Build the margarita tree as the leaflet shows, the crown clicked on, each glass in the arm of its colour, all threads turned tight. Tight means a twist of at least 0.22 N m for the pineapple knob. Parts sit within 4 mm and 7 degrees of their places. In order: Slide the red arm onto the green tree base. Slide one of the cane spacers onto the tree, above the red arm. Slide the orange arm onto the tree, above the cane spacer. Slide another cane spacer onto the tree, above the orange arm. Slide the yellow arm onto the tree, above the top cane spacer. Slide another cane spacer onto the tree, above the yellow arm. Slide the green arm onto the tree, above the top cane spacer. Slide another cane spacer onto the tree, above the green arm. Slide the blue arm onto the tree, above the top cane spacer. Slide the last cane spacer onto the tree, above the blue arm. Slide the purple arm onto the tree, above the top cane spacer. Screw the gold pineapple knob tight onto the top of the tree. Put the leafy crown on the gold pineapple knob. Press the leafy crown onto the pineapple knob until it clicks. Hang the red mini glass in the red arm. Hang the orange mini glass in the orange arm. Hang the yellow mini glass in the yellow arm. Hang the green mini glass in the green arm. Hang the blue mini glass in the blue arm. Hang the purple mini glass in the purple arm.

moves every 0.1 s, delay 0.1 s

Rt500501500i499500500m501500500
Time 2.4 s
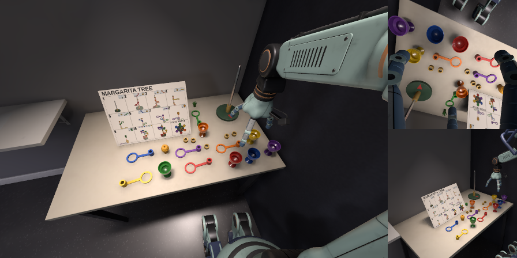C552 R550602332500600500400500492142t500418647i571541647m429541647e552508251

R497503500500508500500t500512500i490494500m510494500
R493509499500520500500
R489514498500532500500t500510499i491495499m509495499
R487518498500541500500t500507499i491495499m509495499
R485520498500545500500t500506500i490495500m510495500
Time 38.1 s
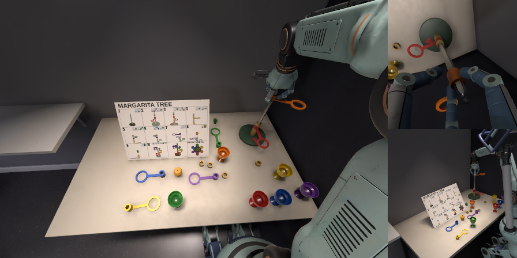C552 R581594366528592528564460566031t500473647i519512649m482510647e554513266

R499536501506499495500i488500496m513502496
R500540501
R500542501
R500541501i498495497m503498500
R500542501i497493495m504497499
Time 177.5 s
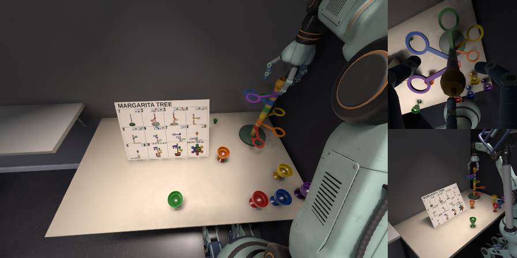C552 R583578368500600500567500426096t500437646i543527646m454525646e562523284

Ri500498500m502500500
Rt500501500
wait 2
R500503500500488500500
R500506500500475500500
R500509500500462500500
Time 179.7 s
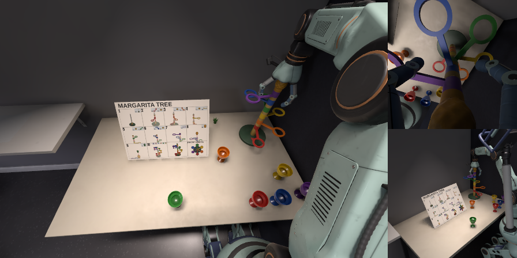C552 R583594368500600500600500502092t500440647i544525646m455526646e562524284

R500505500500494500500
R500505500500495500500
R500506500499496500500t500499499
R500506499499497500500t500497499
Rt500496500
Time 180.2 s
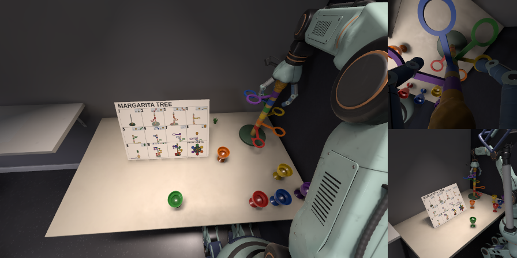C552 R583594368499600500599501511092t500440646i544525646m455526646e562524284

Rt500495500
Rt500496501
hold
R500506500500499500500t500500501
R500506500500497500500t500503501
R500506500499496500500t500506500
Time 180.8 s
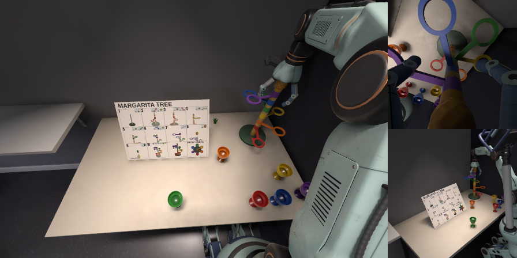C552 R583594368499600501599501513095t500436647i544525646m455526646e562523284

R500506500499497500500t500508499
Rt500508498
Rt500507498
Rt500504499
R501505499t500501500
R501505499499498499500t500497502
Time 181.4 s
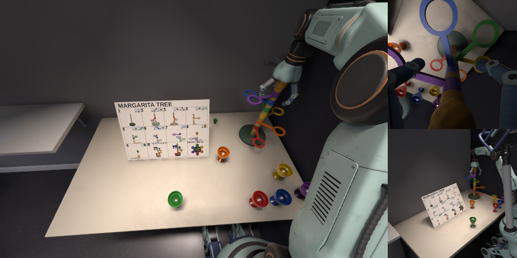C552 R583594368499600501599501515090t500442645i544525646m455526646e562524284

Rt500496502
R500506500499498500500t500497502
Rt500496502
Rt500496501
hold
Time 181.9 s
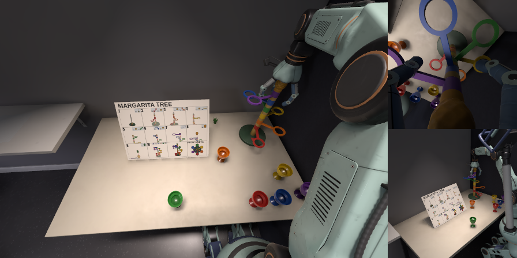C552 R583594368499600500599501517095t500436649i544525646m455526646e562524284

R500505499t500500498
R500504499t500503496
R500502500t500505494
R500500500500501500500t500506494
R501498499500503500500t500505497
R501496499499505500500t500504502
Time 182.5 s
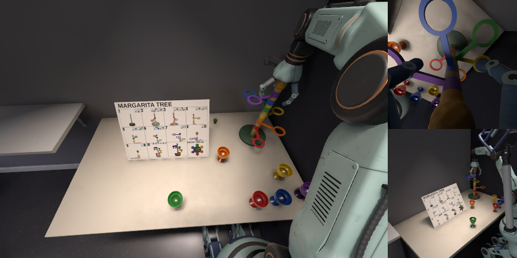C552 R583593368499600501599501515091t500442642i544525646m455526646e562523284

R500495500499506500500t500509505
R500492500500505500500t500515506
R500488500500504500500t500500504
R500484500t500491501
R500483500t500484498
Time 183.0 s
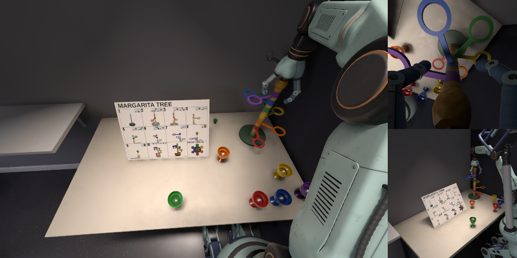C552 R583588368499600500600501507088t500447648i544525646m455526646e562523284

R500485500t500492498
R500489500t500498499
R500494500
hold
hold
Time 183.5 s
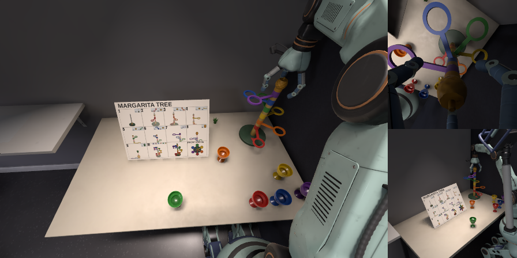C552 R583583368499600500600501507092t500440647i544525646m455526646e562523284

hold
R500494500
R500488500
R500485499
R500486499
R500491500
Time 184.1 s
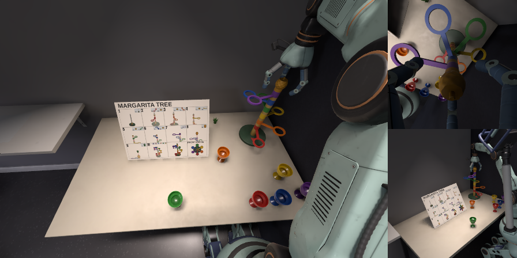C552 R583578367499600500600501507092t500440647i544525646m455526646e563524284

hold
hold
hold
Rt500510500i495497500m506497500
Rt500516500i489494500m511494500
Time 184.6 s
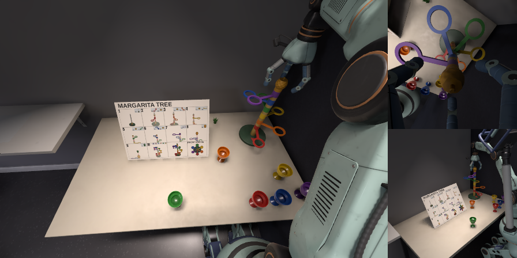C552 R583576368499600500600501507089t500442647i543525646m457525646e563524284

Rm511494500
Rt500512500i490494500m510494500
Rt500512500i490494500m510494500
Rt500512500i490494500m510494500
Rt500512500i490494500m510494500
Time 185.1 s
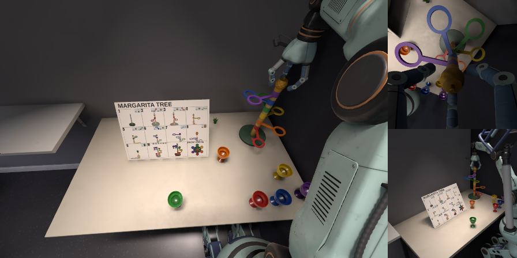C552 R583576368499600500600501507050t500464647i527516647m473516646e563524284

Rt500512500i490494500m510494500
Rt500512500
Rt500507500i498499499m502499499
Rt500514494i480489490m519489490
Rt500526485i464479475m535480476
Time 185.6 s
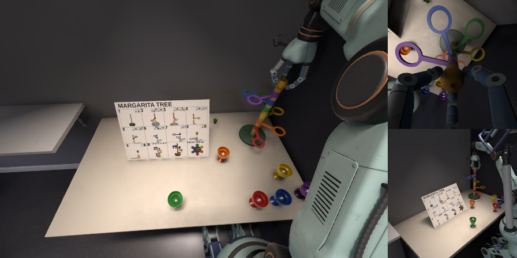C552 R583576368499600500600501507037t500474648i523514647m477514647e563524284

Rt500535476i456474461m544474462
Ri457475462m543475463
Rt500534478i457475463m542475464
Rt500534479
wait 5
R500498500
hold
hold
R500502499501503499500
